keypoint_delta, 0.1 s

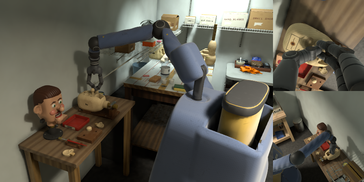R -279 640 1476, -1 100 1, 100 1 6, 0, tips 0 -3 172, 15 4 175, -15 4 175. Base. Camera 813, 1 41 91, 100 -3 0

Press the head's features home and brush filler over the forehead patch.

R501486498493501498510501499t500478503i500518502m500520502
